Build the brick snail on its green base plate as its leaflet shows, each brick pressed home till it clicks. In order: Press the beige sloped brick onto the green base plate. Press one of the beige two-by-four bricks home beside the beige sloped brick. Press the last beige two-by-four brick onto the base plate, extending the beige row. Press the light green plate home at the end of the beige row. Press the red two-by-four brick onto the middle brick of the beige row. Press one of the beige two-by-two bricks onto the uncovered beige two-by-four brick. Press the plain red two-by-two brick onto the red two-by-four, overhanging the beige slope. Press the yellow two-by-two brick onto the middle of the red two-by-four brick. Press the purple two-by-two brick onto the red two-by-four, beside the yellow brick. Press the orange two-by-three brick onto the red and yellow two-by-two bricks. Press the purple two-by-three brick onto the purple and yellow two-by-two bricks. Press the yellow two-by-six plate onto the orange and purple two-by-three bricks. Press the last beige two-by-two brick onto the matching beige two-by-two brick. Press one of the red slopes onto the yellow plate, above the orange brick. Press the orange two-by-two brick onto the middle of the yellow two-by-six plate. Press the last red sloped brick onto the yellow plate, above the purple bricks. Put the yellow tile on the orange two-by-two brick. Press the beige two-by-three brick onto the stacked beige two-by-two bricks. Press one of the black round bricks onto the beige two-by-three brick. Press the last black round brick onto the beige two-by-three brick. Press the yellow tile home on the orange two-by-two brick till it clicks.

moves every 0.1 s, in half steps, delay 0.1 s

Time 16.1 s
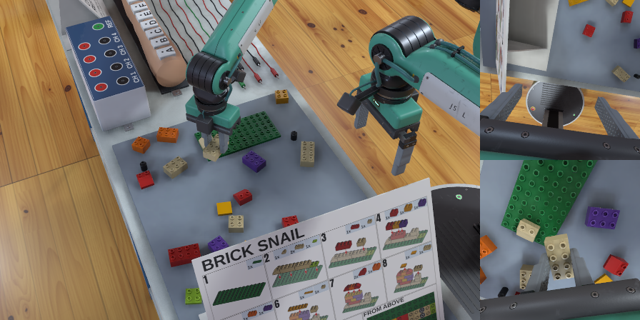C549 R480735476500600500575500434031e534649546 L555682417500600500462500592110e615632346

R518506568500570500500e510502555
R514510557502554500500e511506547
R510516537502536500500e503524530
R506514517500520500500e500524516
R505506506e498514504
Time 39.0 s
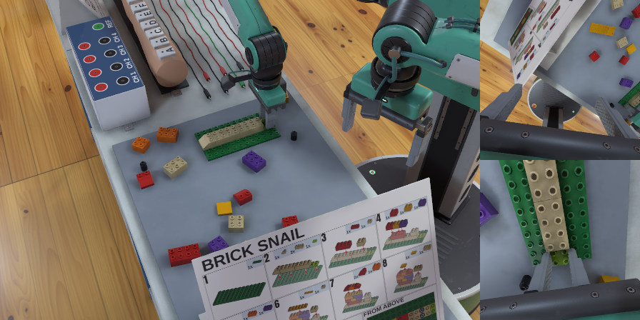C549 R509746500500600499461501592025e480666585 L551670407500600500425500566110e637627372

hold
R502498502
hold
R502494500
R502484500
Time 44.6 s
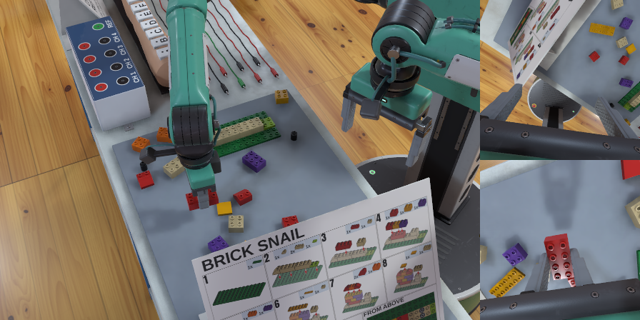C549 R474734437499600499472500596031e471657532 L551669407500600500425500566110e637626372

R528504606502492498500
R524504604502494498500e500502593
R520504604502494500500
R518506607502492500500
R516508605502494500500
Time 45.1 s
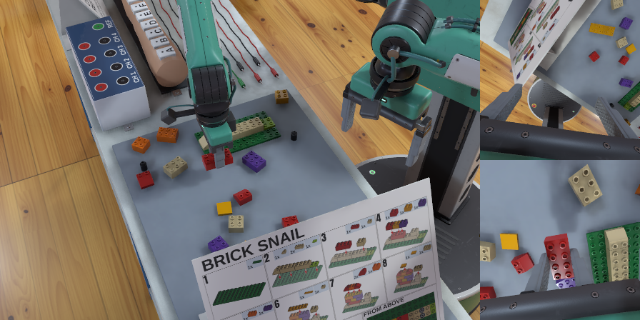C549 R481735466499600499465501594031e472659560 L551669407500600500425500566110e637626372

R513506595500496500500
R509506581500496500500
R507504560
R506502536502498500500
R504500516
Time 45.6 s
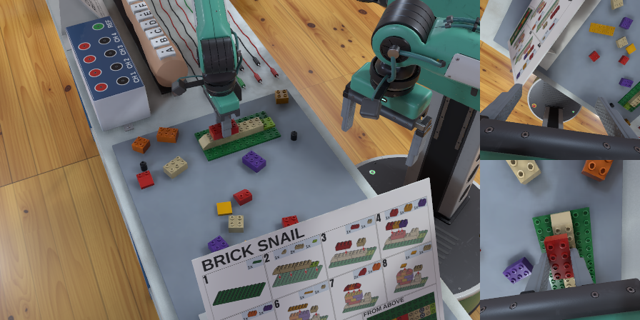C549 R483737488500600499462501592031e478663580 L551669407500600500425500566110e637626372

hold
R502498500
hold
hold
R502500500
R502502500
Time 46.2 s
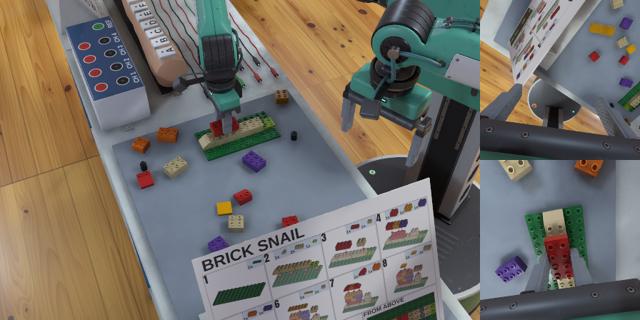C549 R483738489500600500462500592031e478663580 L551669407500600500425500566110e637626372

R504504500
R504506500
R502508500
R502508502
R502512502
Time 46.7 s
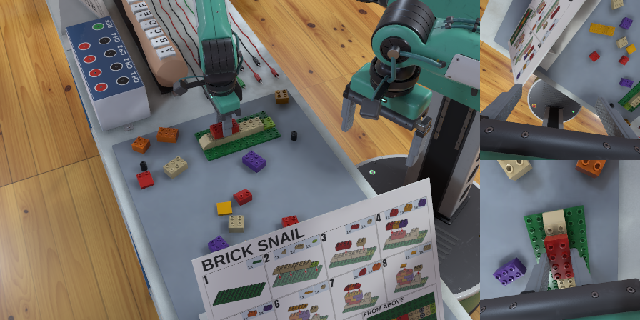C549 R483740489500600500462500592031e478664580 L551669407500600500425500566110e637626372

R502516502
R502524502e497500488
R502530502e495500492
hold
R502522502
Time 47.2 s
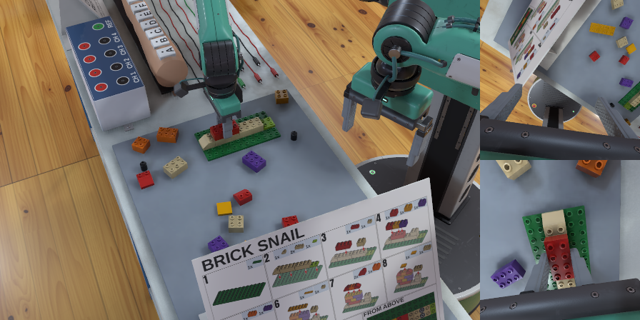C549 R483741489499600499461500592031e478663579 L552669407500600500425500566110e637625372

hold
hold
hold
R502510502
R502500502500500498518
R502498502
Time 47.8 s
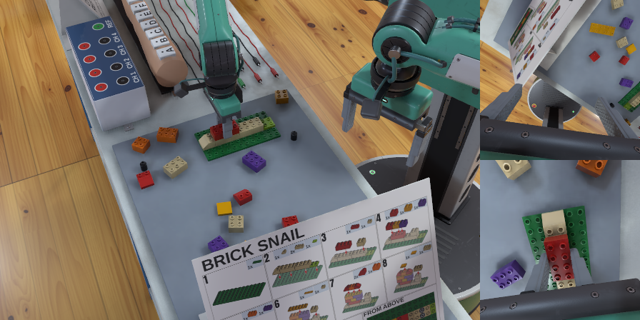C549 R483742489500600500461500592045e478664579 L551670407500600500425500566110e637626372

hold
hold
R504494500
R502484500
R502472498
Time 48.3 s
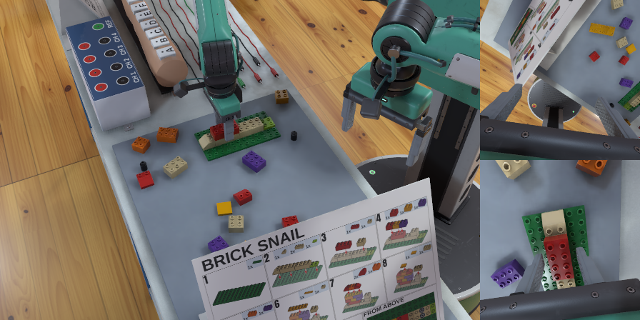C549 R483739489500600500462500592049e478664580 L551669407500600500425500566110e637626372

R504452485500504500500
R509440469500508500500
R515454438500512502500
R520476409500514502500e472470396
R520490395500516500500
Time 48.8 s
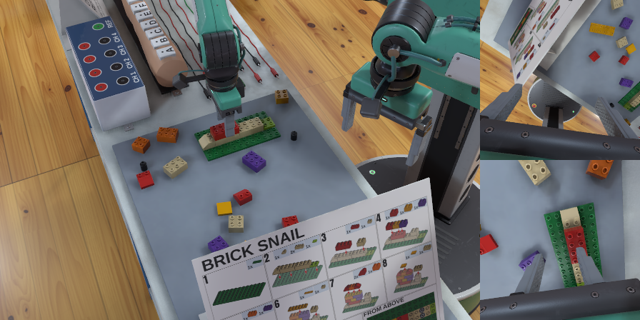C549 R486729476499600500469500595049e474658567 L551669407500600500425500566110e637626372

R518496395500518500500
R514502396500520500500
R508504396500520500500
R502506393498520500500
R498508394498522500500e508500390
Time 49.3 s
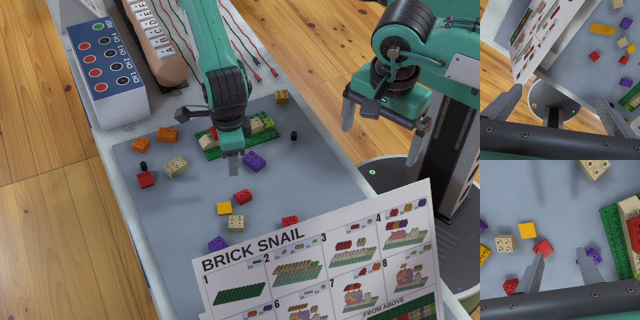C549 R488730443500600500490500599049e471656536 L551669407500600500425500566110e637626372

R496510394498522500500
R494510394498522500500
R490510396500520502500
R488510397500520502500
R488512395498518502500
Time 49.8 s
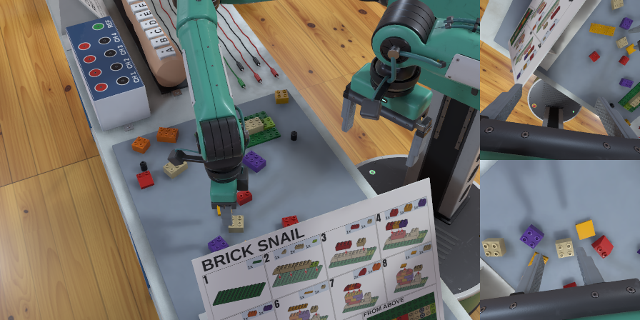C549 R486733417500600501508499600049e477658507 L551669407500600500425500566110e637626372

R488512397498516502500
R487510405498514500500
R487510419498512500500
R490506443498508502500
R494502466498504502500
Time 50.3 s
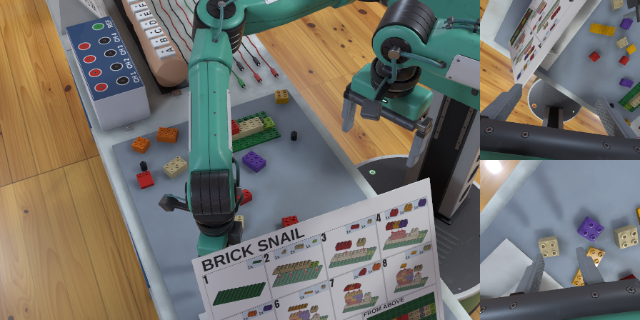C549 R483736392500600501521499598049e488665485 L551670407500600500425500566110e637626372

R496500486
R498498498
R498498502
hold
hold
R500502502
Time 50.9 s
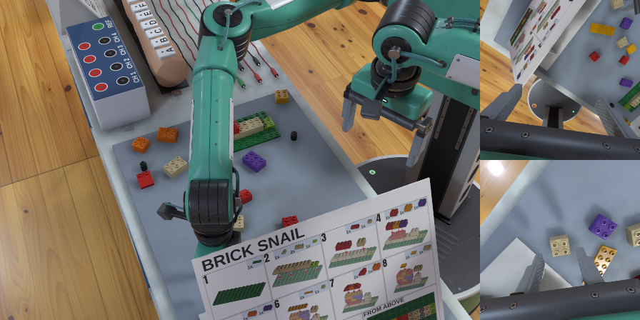C549 R482736391500600500521500598049e489665483 L552669407500600500425500566110e637626372

R500510502
R500520504
R500528504500502500500
R500532502
R502530502e509512487
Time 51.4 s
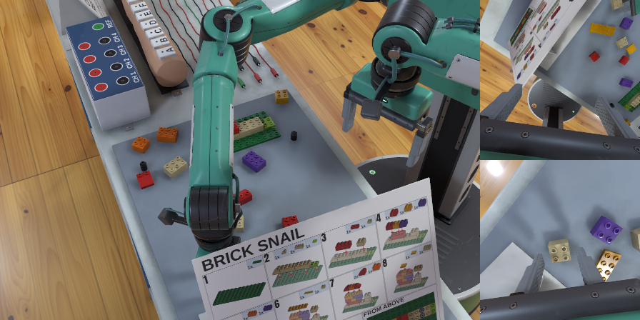C549 R482744391500600500522500598049e489669482 L551669407500600500425500566110e637626372

R502522502e507510493
R502512502
hold
hold
R502498502500500500460
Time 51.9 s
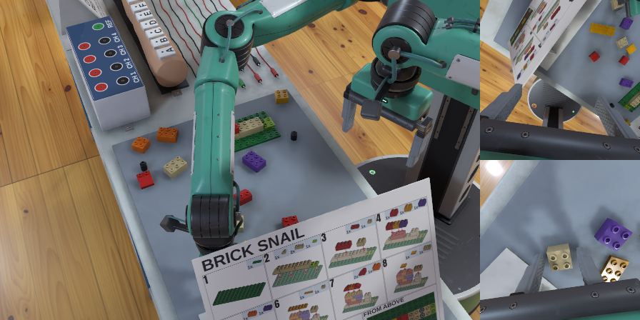C549 R482746391500600500522500598049e490670482 L551669407500600500425500566110e637625372

R500498502500500500460
R500498502500500500460
R502498502500500500469
R502496502
R502486502
R502472504
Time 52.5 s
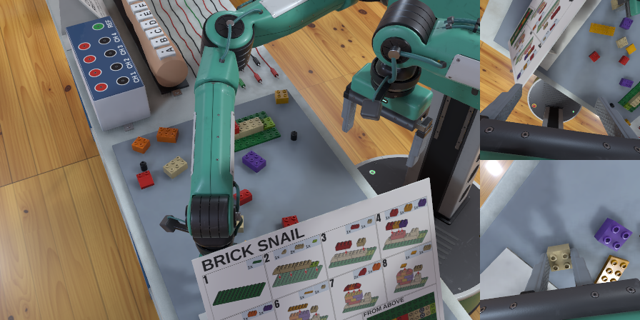C549 R482745391500600500522500598031e490669482 L551669407500600500425500566110e637625372

R506454515500496500500
R512444533500494500500
R521454562500490500500
R532474589500488500500
R535486601500486500500
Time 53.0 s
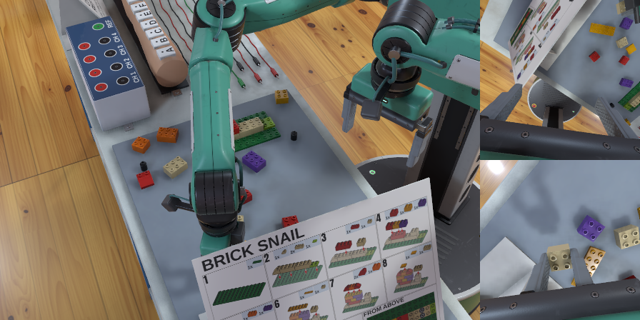C549 R486735403499600499515501599031e482661495 L552669407500600500425500566110e637625372

R538490602502484498500
R540496602502482498500e471484578
R537496600502482498500
R535498601502482500500
R534500603502480500500
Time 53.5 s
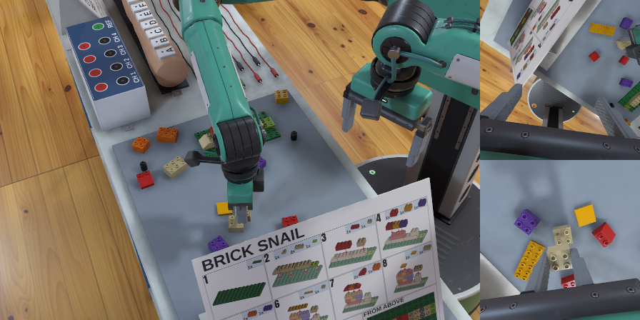C549 R495734428500600499500501600031e474656518 L551669407500600500425500566110e637625372

R532500605500480498500
R528500606500480498500e489500584
R522502606502480500500e494498585
R518504607502482500500e498502589
R512504607502482500500
